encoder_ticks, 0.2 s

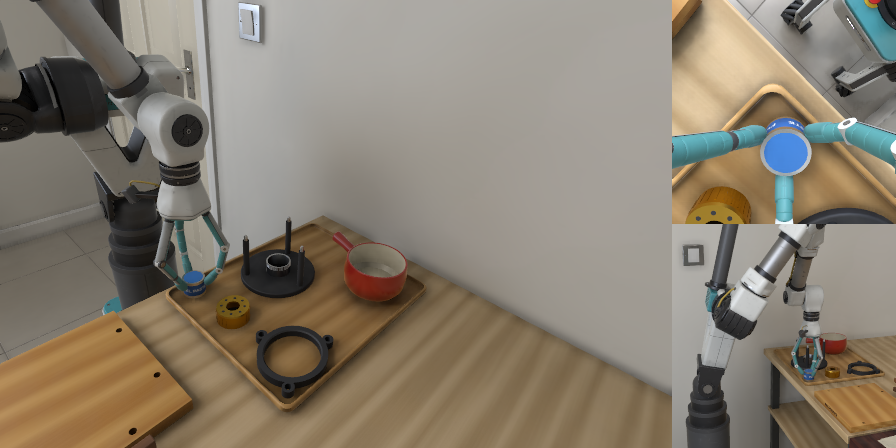R joints 162 6 -134 144 121 -32 -16, 385 -19 39, 0 -1 -100, -37 93 -1, 35, tips 0 -22 199, 21 12 199, -21 13 199. Torso joints 184. Camera 955 -234 518, -61 61 -51, 67 74 9
3886,2121,529,3686,3421,1689,1866,35,0,-22,199,21,12,199,-21,13,199,184

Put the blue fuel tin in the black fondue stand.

3886,2122,529,3687,3421,1688,1866,20,0,-10,195,4,3,193,-4,2,193,185
